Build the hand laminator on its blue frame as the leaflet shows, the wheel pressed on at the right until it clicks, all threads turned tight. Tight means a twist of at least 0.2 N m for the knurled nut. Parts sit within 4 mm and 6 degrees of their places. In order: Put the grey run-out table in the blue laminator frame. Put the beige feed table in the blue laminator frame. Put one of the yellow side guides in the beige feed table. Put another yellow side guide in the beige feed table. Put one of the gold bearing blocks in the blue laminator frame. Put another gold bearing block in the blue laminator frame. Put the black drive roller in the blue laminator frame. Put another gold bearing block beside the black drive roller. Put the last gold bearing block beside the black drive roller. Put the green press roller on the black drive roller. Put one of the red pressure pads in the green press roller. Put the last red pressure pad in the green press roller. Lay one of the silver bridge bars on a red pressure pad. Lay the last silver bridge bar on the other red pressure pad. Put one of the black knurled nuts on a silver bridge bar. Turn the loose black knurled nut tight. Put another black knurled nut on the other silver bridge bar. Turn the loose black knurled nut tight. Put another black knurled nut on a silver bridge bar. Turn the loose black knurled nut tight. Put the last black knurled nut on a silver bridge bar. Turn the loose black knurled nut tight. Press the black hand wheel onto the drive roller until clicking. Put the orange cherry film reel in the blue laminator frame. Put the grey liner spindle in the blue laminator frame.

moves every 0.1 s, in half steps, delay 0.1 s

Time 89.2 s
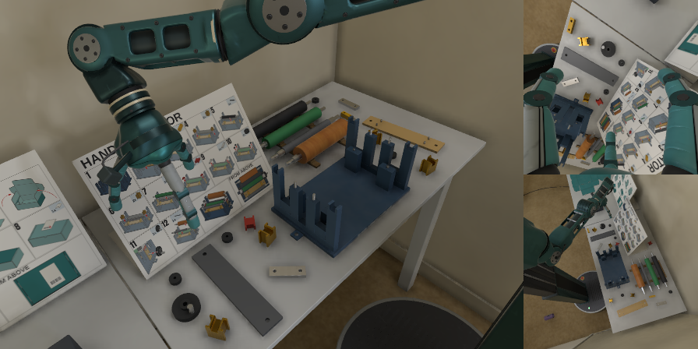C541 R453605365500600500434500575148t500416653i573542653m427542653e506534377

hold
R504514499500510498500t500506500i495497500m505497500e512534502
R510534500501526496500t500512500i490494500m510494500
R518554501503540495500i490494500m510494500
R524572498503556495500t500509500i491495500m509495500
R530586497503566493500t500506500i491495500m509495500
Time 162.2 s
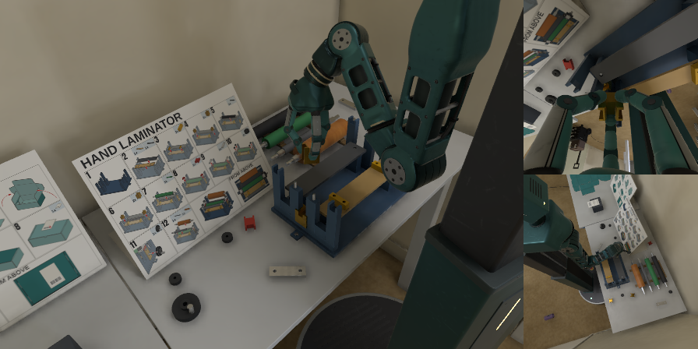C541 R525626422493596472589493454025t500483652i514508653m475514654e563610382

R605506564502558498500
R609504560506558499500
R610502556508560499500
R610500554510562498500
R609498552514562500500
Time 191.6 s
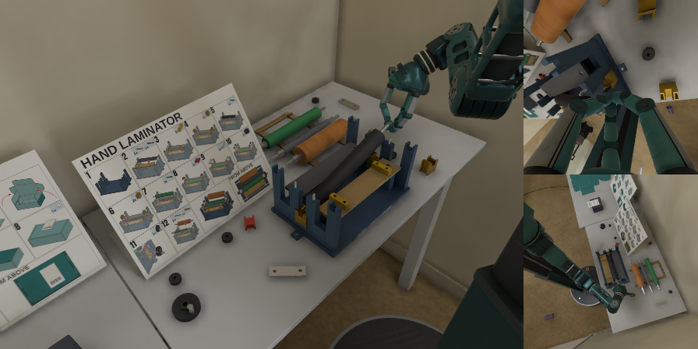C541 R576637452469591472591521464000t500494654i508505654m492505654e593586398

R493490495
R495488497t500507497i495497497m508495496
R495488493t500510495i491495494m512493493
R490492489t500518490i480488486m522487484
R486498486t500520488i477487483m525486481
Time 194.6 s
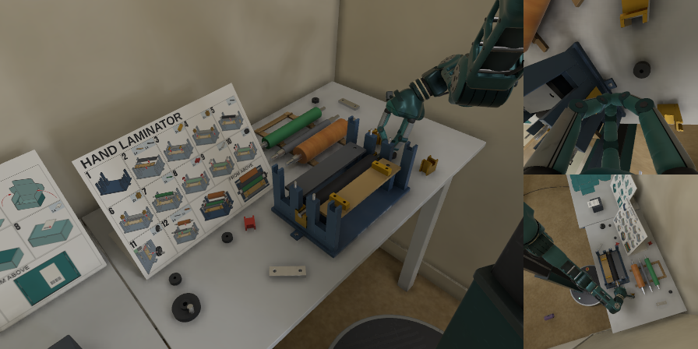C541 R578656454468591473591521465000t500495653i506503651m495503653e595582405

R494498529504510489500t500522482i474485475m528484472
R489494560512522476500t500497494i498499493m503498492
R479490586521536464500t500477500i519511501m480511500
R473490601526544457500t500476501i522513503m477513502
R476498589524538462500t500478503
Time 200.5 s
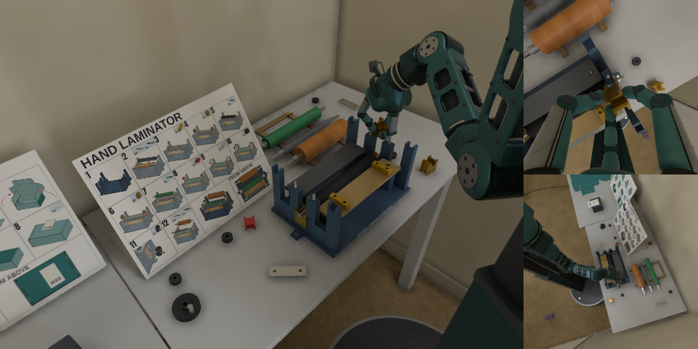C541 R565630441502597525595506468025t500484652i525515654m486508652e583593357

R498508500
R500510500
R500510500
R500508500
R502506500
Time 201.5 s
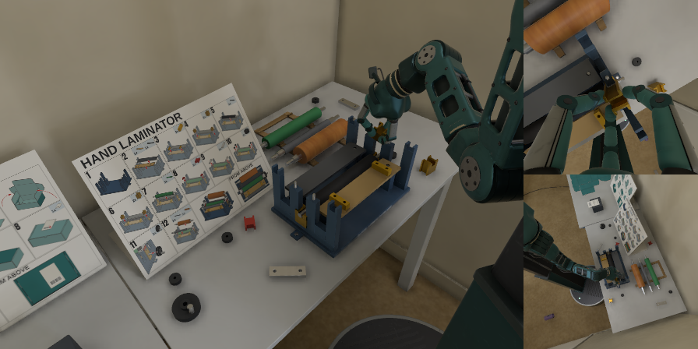C541 R566634441503596526595505468025t500484652i525515654m486508652e583593356

R502504502494500503500
hold
hold
R500500500498500498500
R499502504488498498500
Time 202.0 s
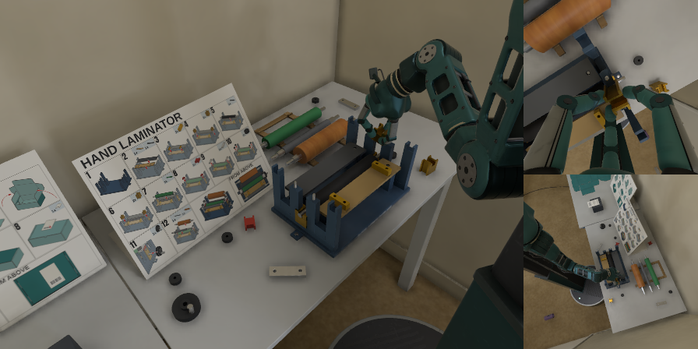C541 R566635441502597523595505468025t500484652i525515654m486508652e583593358

R499506508476498500500
R500508510474500500500
R500508510478500499500
R499514504488498500500
R500520500496500501500
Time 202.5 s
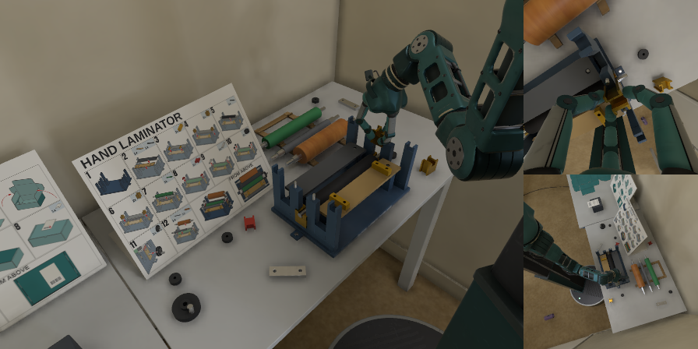C541 R566637443502600504595499469025t500484652i525515654m486508652e583593370

R500526498
R500530498
R500536500
R500536502
R500522500
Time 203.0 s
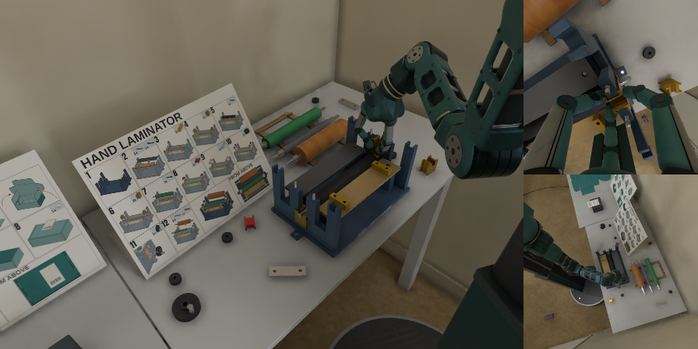C541 R566646442502600503595499469025t500484652i525515654m486508652e583594369

hold
hold
Rt500496500i513507500m497502500
Rt500495500i513508500m496503500
Rt500494500i513508499m494503500
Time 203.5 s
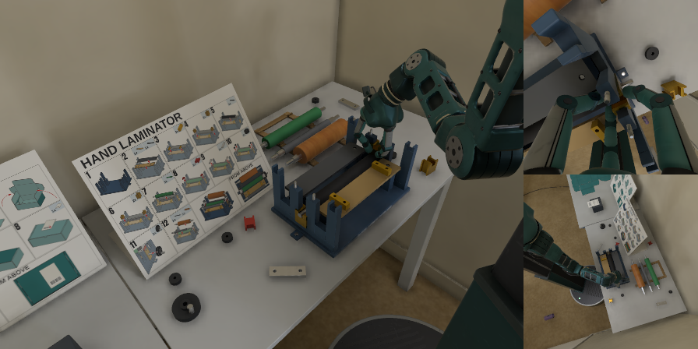C541 R566648442502600504595499469028t500482652i528516654m485509652e583594369

R500502502t500498500i509505499m497502500
Rt500501500i501500499m500500501
R500500500i497499499
Ri496498500
Rm501499500
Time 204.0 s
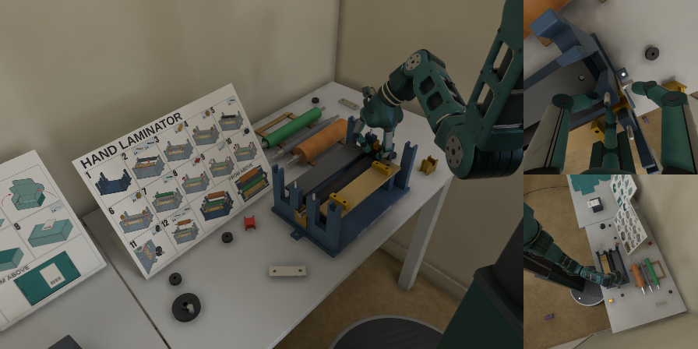C541 R566648442502600504595499469039t500480652i537521653m482510653e583594369

Ri499499500
hold
hold
R500476500
R500454500
R500446500
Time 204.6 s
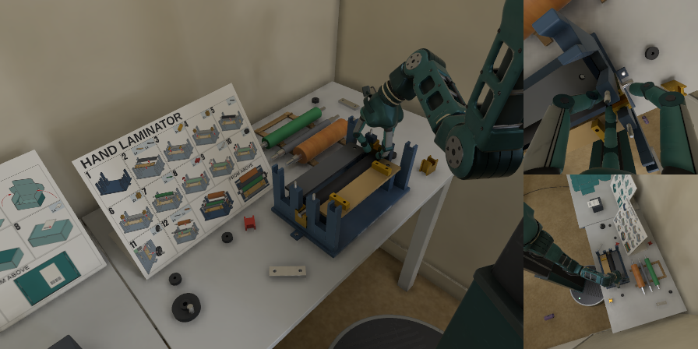C541 R566644442502600504595499469037t500480652i535520653m483510653e583594369

R500454500
R500472500
hold
hold
hold
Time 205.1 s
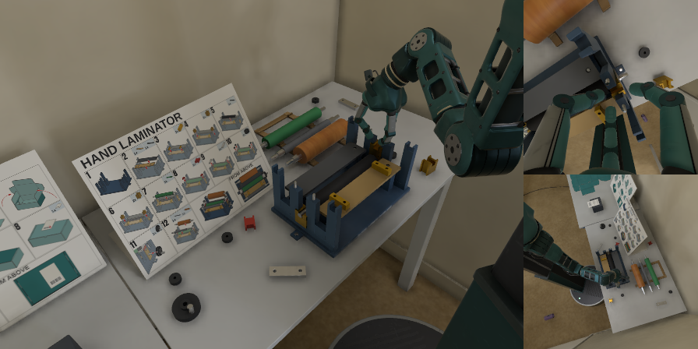C541 R566637442502600504595499469037t500480652i535520653m483510653e583593370

R522478497496510503500t500490501i491495500m491505500
R548462494495522505500
R576476506497534505500
R596506517498542502500t500497500
R602540516498546500500
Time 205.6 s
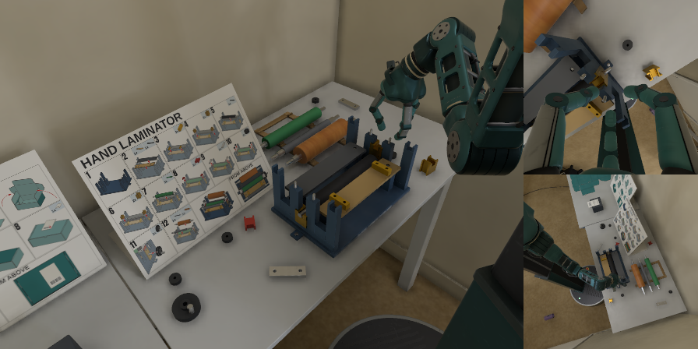C541 R581633443499600501585501447043t500470653i527515653m474515653e584593371

R599564509498546498500
R595578499498546498500
R590582494498544498500
R568574493499534496500
R542558495501520496500
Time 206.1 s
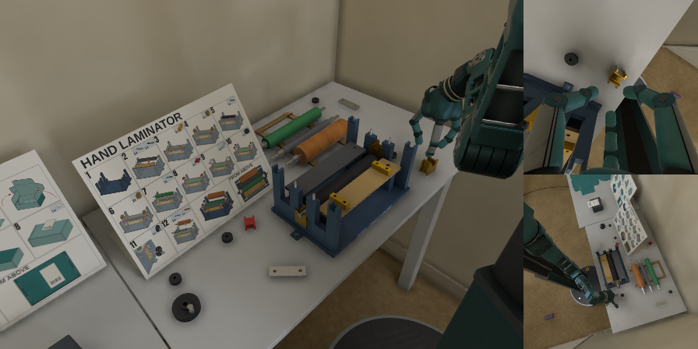C541 R604651443499600499558500419044t500470653i526515653m474515653e586593370

R520534497502508498500
hold
hold
R498500500
hold
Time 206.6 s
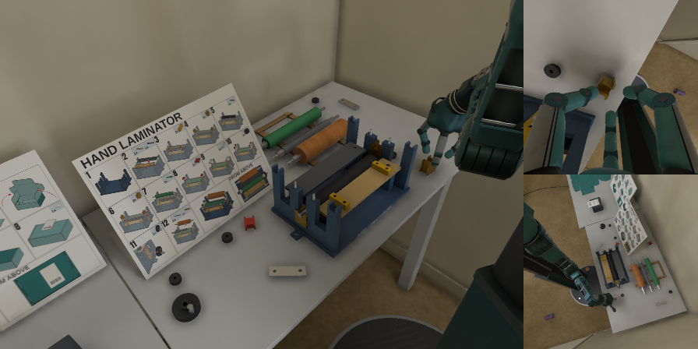C541 R607656443500600500555500417044t500470653i526515653m474515653e586593370

hold
Rt500489500i491495500m509495500
hold
hold
hold
hold
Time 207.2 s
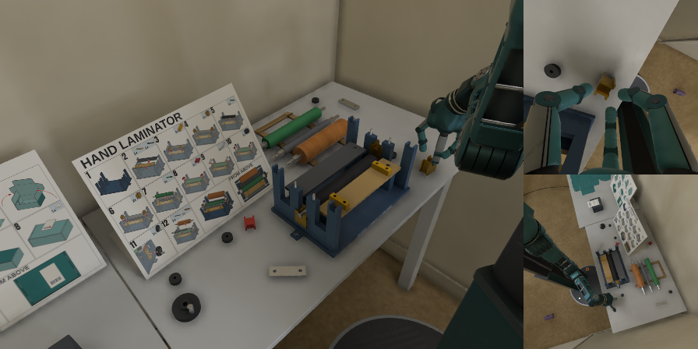C541 R607656443500600500555500417037t500459653i518510653m482510653e586593370

hold
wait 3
R500520500
R502538500500500498500
R502542502
R500538502
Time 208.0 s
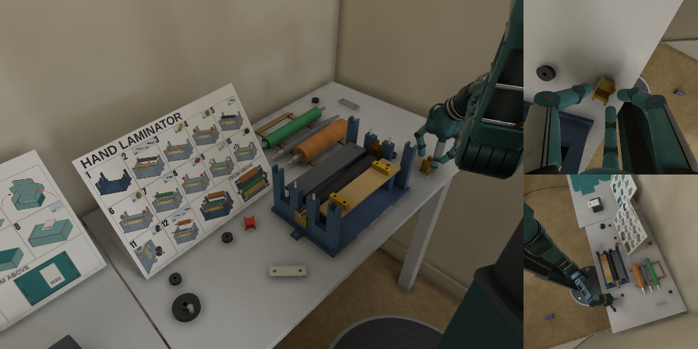C541 R607662443500600499555499417037t500459653i517510653m483510653e587593371

R500524500
hold
hold
hold
Rt500515500i496498500m504498500
hold
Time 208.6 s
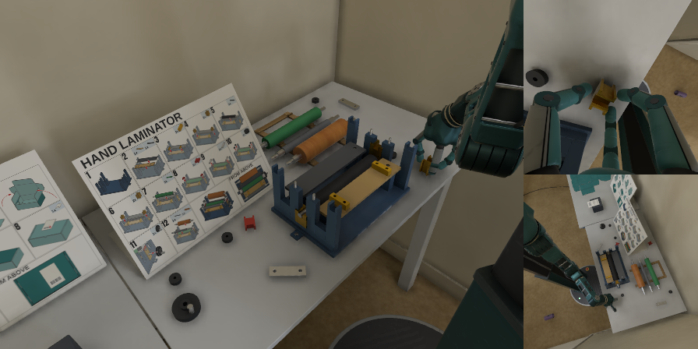C541 R607665443501600500555499417037t500459653i517510653m483510653e587593371

hold
Rt500510498m502499499
Rt500514496i497498499m503498498
Rt500517494i496497498m505497497
Rt500520493i494497498m506496497
Rt500522491i493496497m508496496
Rt500524489i492495496m509495496
Rt500526487i490494495m510494495
hold
R500500500
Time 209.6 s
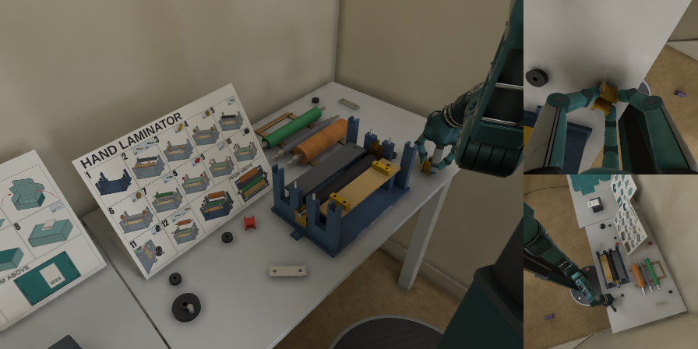C541 R607665443501600500555499417025t500472653i515509653m485509653e587593371

R498496500
R488474504504494501500t500504499i498499499m503499499
R477446508509488505500t500506498i497498498m504498499
R457424511513480506500t500509498i496497498m505497499
R439412512517472507500t500513496i494497497m506496498
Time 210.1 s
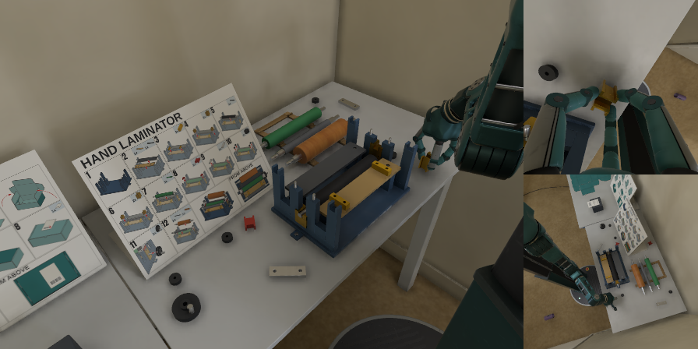C541 R603658444499600504560504420026t500470654i515509653m485509653e585594368

R429410511520468509500t500517495i493496497m507496497
R425414512522466511500t500520492i492496496m508495495
R423422512520466511500
R421428512518468509500t500504498i499499500m501499499
R416436509516468510500t500507497i498499500m502499499
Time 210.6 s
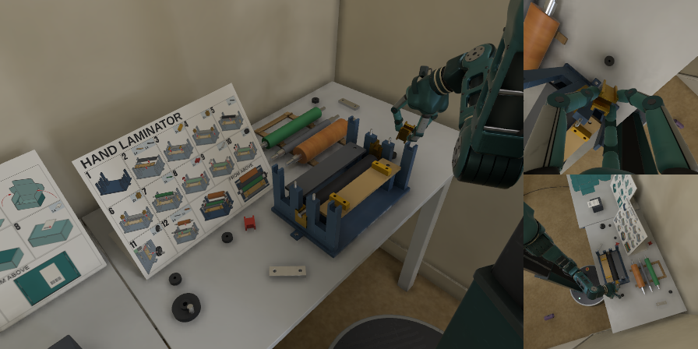C541 R583635448488597520580522444025t500471654i515509653m485509653e583594365

R409446502512466510500t500510495i497498499m503498498
R403464487506464509500t500514494i495497498m504497498
R400482469501464506500t500517493i494496497m506497497
R406496444496462501500t500520492i493496496m507496497
R413502427491462495500
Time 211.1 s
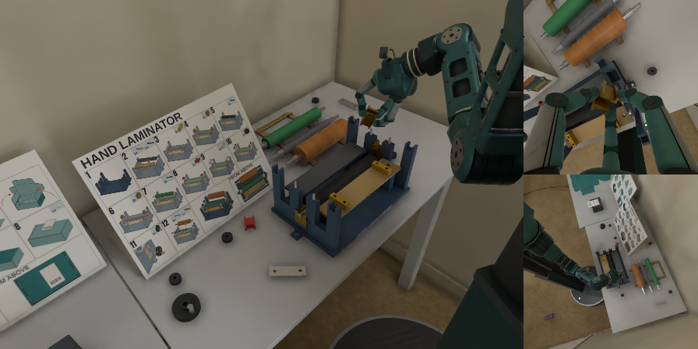C541 R558625444475595520592530474026t500471653i515509653m485509653e583594364

R422496417487462492500
R430486418487464492500
R447478433489470494500
R464474453493478495500
R482482477496490499500t500505500i498499500m502499500
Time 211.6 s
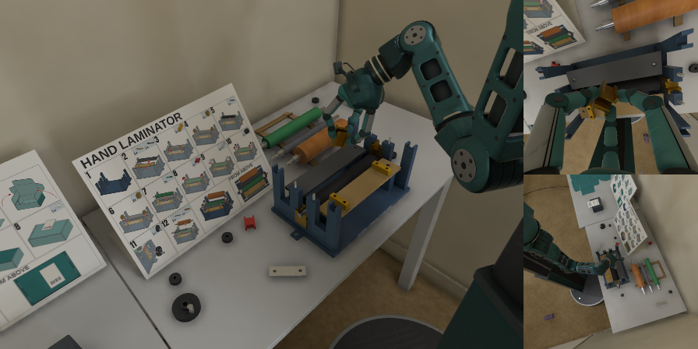C541 R539622424479598504598521502025t500472653i515509653m485509653e583594363

Rt500508499i497498499m503498499
Rt500511499i496498499m505497499
Rt500516496i495497498m506496497
Rt500519493i493496497m507496496 B501500499
Rt500521490i492496496m508495495 B506500490
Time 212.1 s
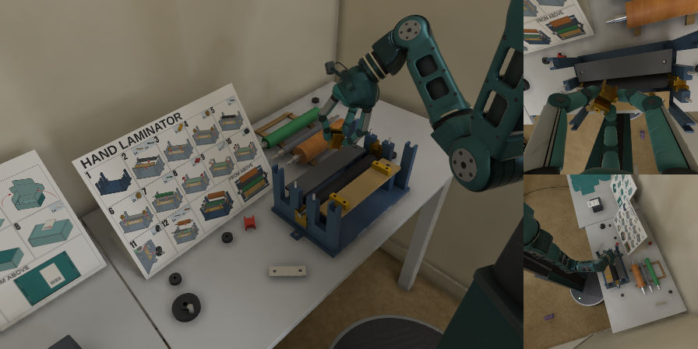C541 R538621422479598502598521504026t500471655i515509653m485509653e583594363

B515500474
Rt500504497i498499499m501499499 B525499456
Rt500506496i498499498m502499499 B533498443
R502502510t500510495i497498498m503498499 B537498436
Rt500514494i496497497m505497499 B537498437
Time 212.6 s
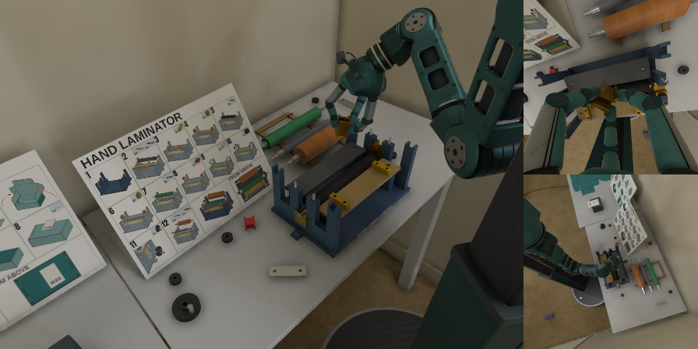C541 R547621440479598505597521490026t500470653i515509653m485509653e584594377

Rt500517493i494497497m506497498 B533498443
Rt500520493i493496497m507496498 B526499456
B517499473
hold
R495496495t500504500i498499500m502499498
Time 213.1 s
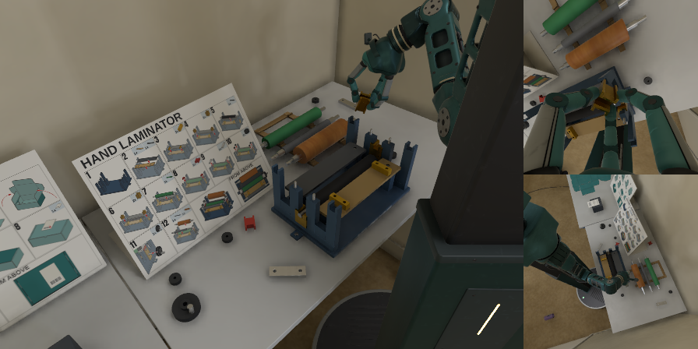C541 R562621460480598508594521474025t500472653i515509653m485509654e587594390

Rt500507499i497498500m503498497
R499498496t500510498i496498499m503498495
Rt500515496i495497498m505497495
Rt500518494i494496497
Rt500520491i493496496m507496497
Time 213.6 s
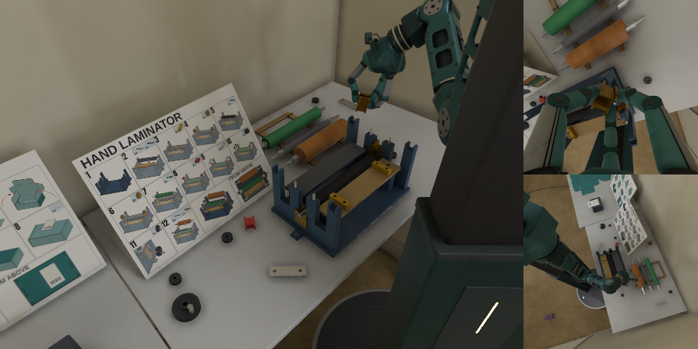C541 R561621459480598508594521475026t500471654i515509653m485509651e587594389

hold
hold
Rt500504498i499499499m502499501
R495500493500496500500t500507498i498499499m502499503
R480502475502486500500t500510497i497498499m505497502
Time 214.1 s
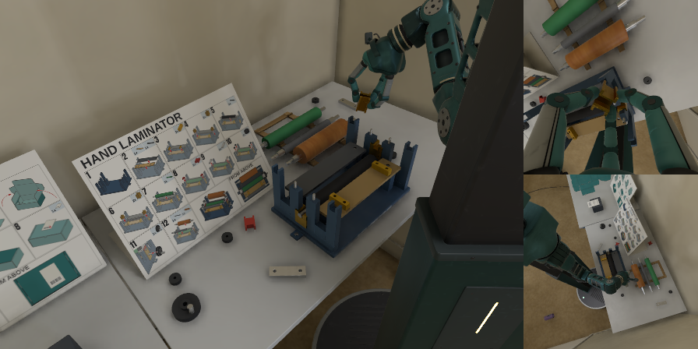C541 R561621459480598508594521475026t500470654i515509653m485509652e587594389

R462502449504476497500t500514495i495497498
R444504426504466497500t500517493i494497497m507496498
R433504411506458497500t500520491i493496497m507496495
R430504406506454499500
R432506403506454499500
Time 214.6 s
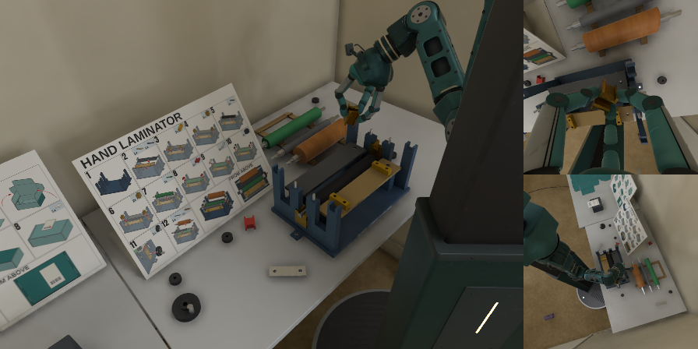C541 R548622442481598506598519504025t500472653i515509653m485508655e590593378

R432506405506454501500t500505499i498499499m502499496
R432504403507452503500t500508498i497498498
R434506403505452503500t500511498i496498498m502499496
R434506403505454503500t500515496i495497497m504498496
R436508405507456503500t500518494i494496497m505497498
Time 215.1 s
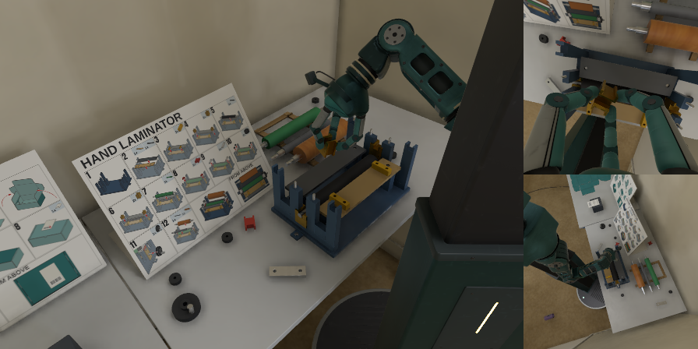C541 R529624416479598504587516546026t500471654i515509653m485509651e600592377

R442514414507460503500t500521492i493496497m507496500
R463528443503474504500
R481534473501488504500
R493522491t500504498i499499500m502499499
Rt500507496i498499499m503498498
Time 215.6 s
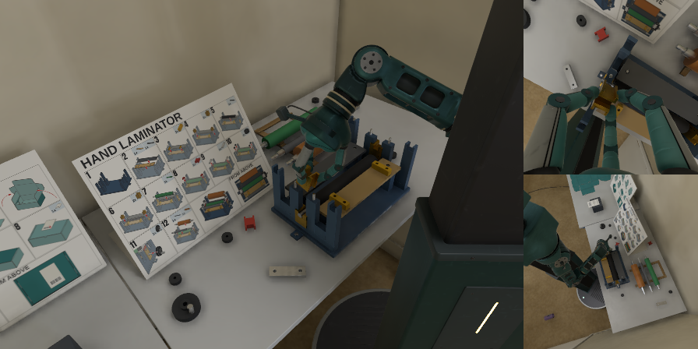C541 R519630400477597503573515567025t500472654i515509653m485509654e603592382

Rt500509495i496498499m504498497
R500498500t500514492i495497498m505497496
R500500500498500502500t500517492i494497498
R502504500497498505500t500520491i493496496m506496496
R504506499495498507500
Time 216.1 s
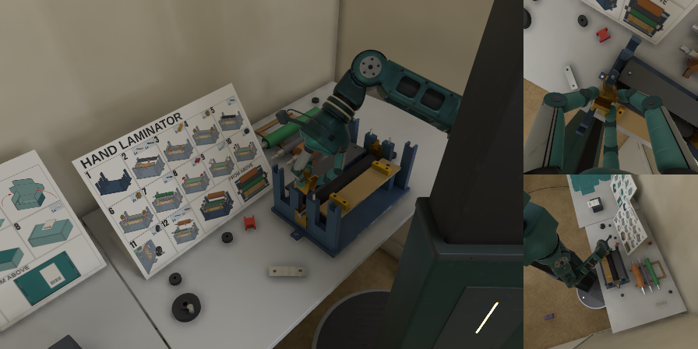C541 R519631400476597502573517567025t500471652i515509653m485509652e603592381

R502508500
R500510502
R500510500
R500506500
R498502498
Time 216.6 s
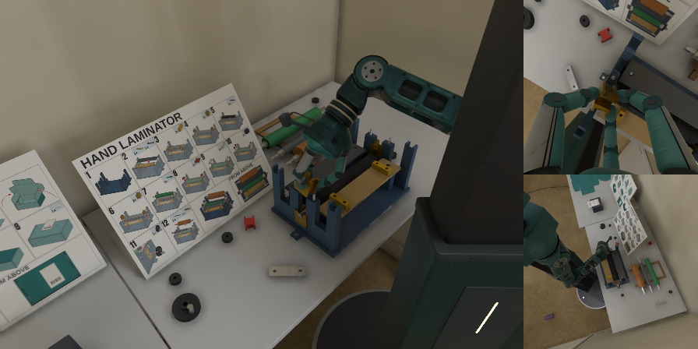C541 R519633400473596500572519567025t500471652i515508653m485509652e604591380

R497502496
R501502496
R503502495
R499504496501502496500t500506501i498499500m502499502
R497506496501502494500t500508502m503498502
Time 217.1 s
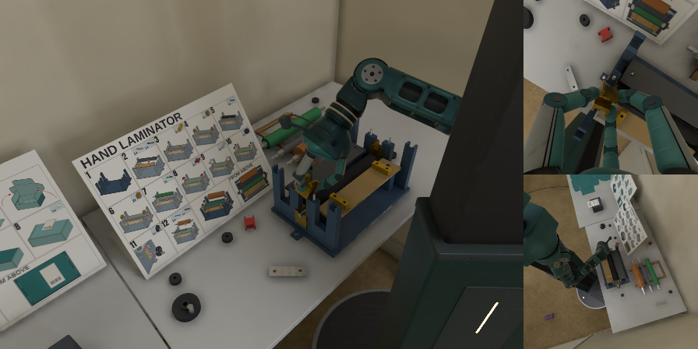C541 R519634400474596501572519567025t500471652i515508653m485509652e604591381

R498504498501500496500t500512501i497498499m504498502
Rt500516498i495497499m505497500
Rt500519494i494497498m506496498
Rt500521489i493496497m507496495
R500500500497500496500
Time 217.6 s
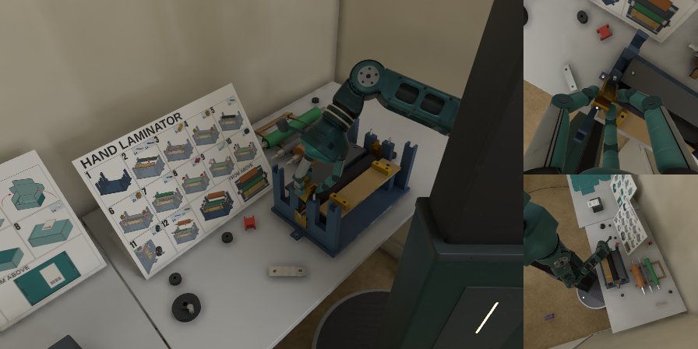C541 R519635399476597502573516567025t500471656i515509654m485509655e604592381

R494502503490500485500
R490502504484500478500t500505496i498499498m502499497
R490502504484500474500t500507494i497498497m502499496
R490504502486502476500t500510492i496498496
R494512501t500515492m504498496
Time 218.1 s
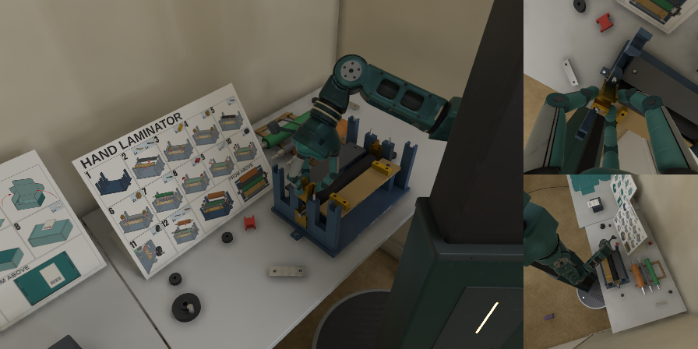C541 R517636400492599491575511565026t500470652i515509652m485509652e591594387

R498522500497500496500t500518493i495497497m505497498
R500528498t500521494i494496498m506496499
R502532498
R500538498
R500538500t500505500i498499501m503498500
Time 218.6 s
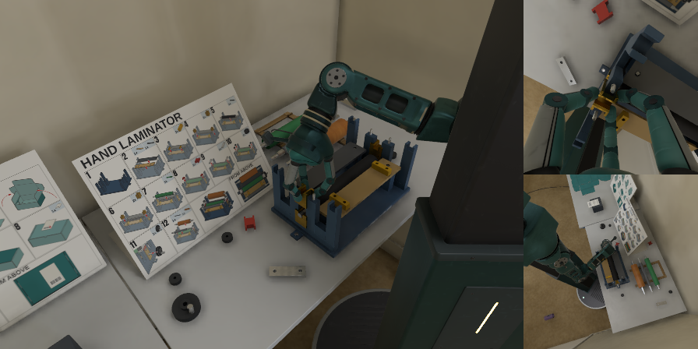C541 R517643400496599489576510565025t500472653i515509652m485509652e591594387

R500522500t500508500i497498501m504498500
Rt500511499i496497501m505497500
Rt500515497i494497500m507496499
Rt500518493i494496498m508496497
Rt500492498i495497498m502499496
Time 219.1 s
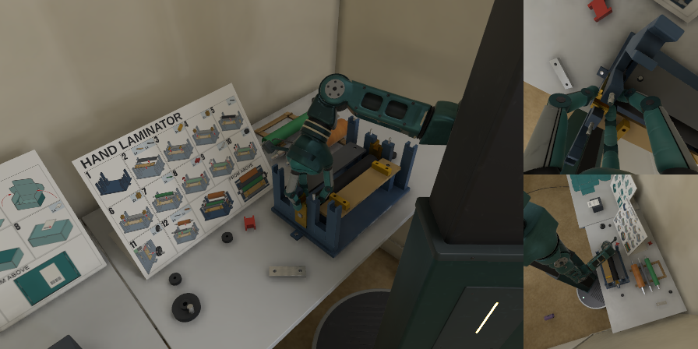C541 R517647400496599489576510565025t500471655i514508655m485509655e591594387

Rt500485497m495503498
Rt500486497m491505499
Rt500480498i498499498m491505498
R500500498t500491500i500500498m497502499
Rt500497502i501501499m502499500
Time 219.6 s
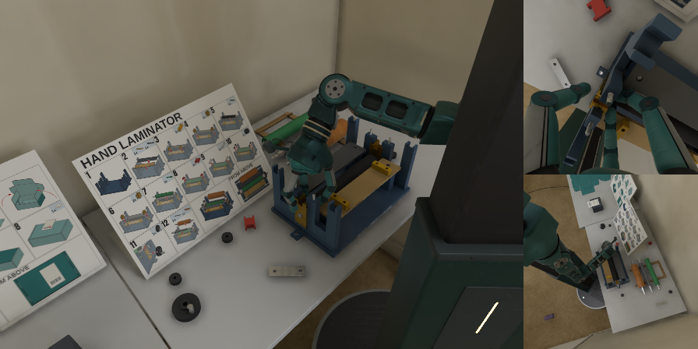C541 R517647400496599489576510565042t500452652i513508654m478512652e591594387

Rt500504502i502501500m504497501
Ri503501501
Ri503501502
Ri502501502
Ri500500502
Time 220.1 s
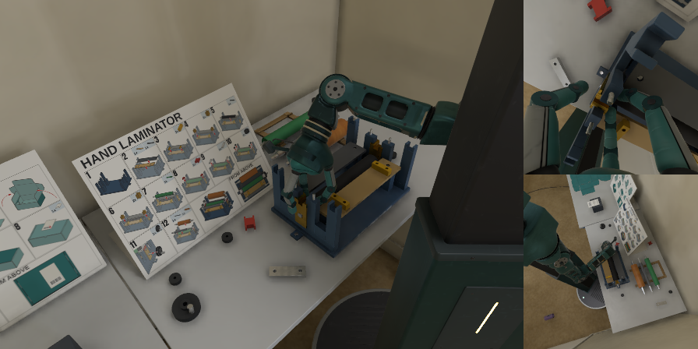C541 R517647400496599489576510565041t500453654i517510656m482510652e591594387

Ri498499500
hold
R500492500t500512498i515509496m488507500
R500466500t500506499i523513495m483510501
R501442504500502500500t500502499i523513496m482510500
R501430516498506500500i512507499
R504436538498516502500i503502501
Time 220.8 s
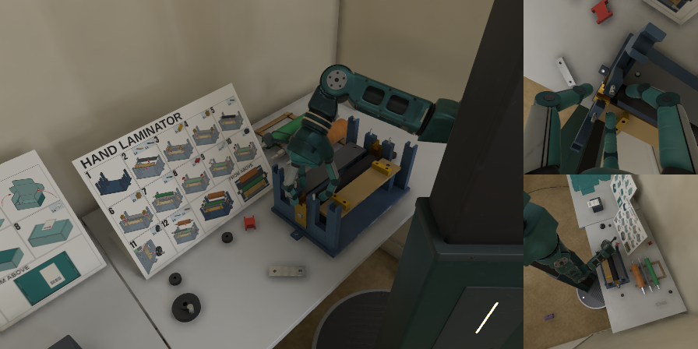C541 R517638401496599489576510564064t500459653i536521651m467519653e590594388

R508456574498532502500
R510478600498544502500
R506500613500550500500
R500516617502552500500
R497526620504554499500
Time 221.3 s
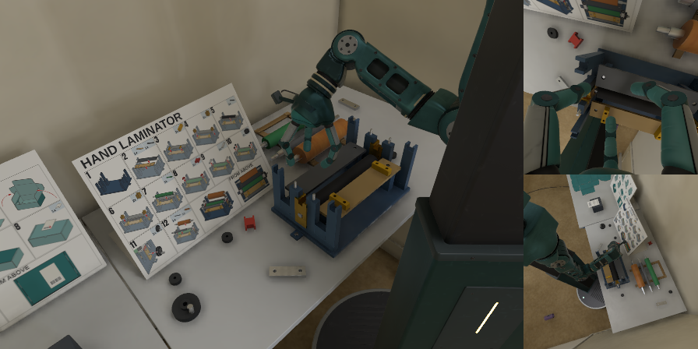C541 R519631424490599490593513533069t500457653i537521652m463521652e585594391

R495530620506554499500
R495532620506554501500
R495532620504556501500
R495532620504556501500
R493532623506556501500
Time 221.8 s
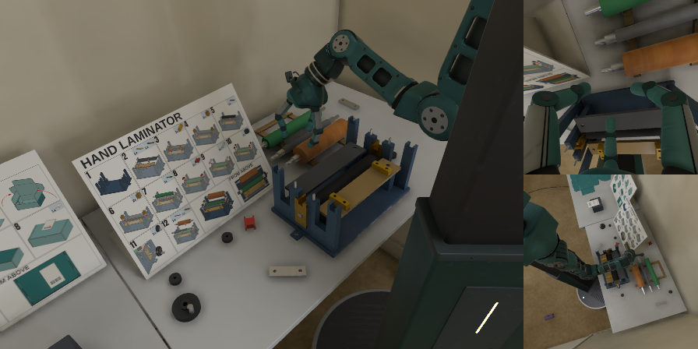C541 R518639456486599498598513484069t500457653i537521652m463521652e579592402

R495532620509556503500
R497532620509556503500
R496532618507556503500
R497532610507552503500
R499534581507540503500
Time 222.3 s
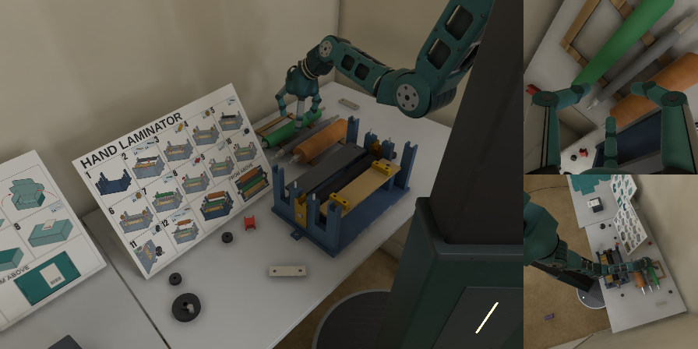C541 R517647488486599509577516438069t500457653i537521652m463521652e571588417

R500532549505524503500
R499518522504512501500
hold
hold
R500502498
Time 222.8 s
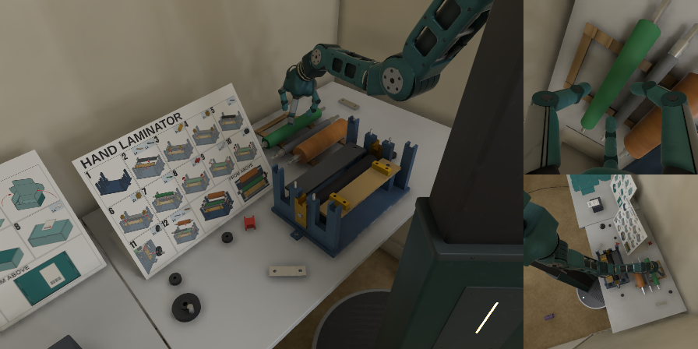C541 R517652498487598514566519427069t500457653i537521652m463521652e569586421

R500506500
R498522500500500498500
R498536502
R500542500
R500542500
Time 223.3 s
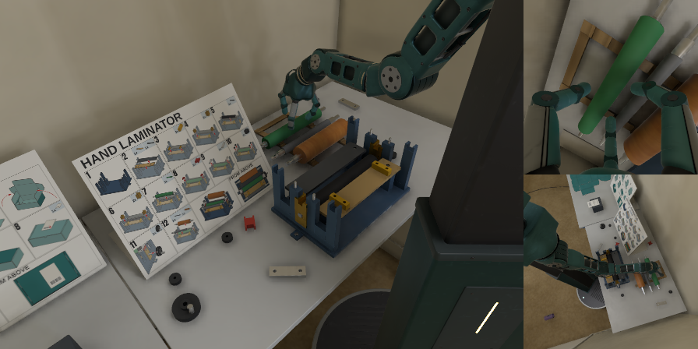C541 R517658498488598514566519427069t500457653i537521652m463521652e567584423

R500540500
R500534500
R500518500
R500506500
hold
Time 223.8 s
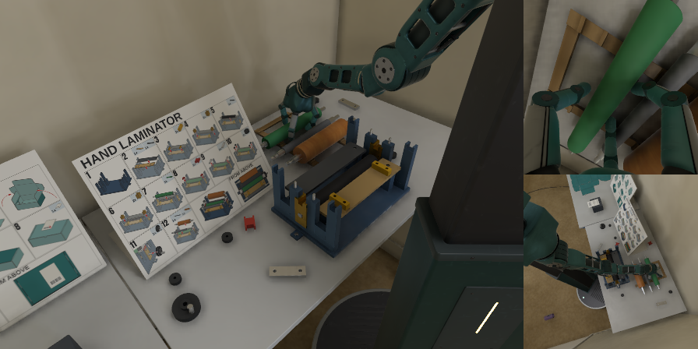C541 R517666498487598514566519427069t500457653i537521652m463521652e565582426

hold
Rt500504500i497498500m503498500
Rt500510500i492495500m508495500
Rt500513500i490494500m510494500
Rt500513500i490494500m510494500
Rt500503499i498499499m502499499
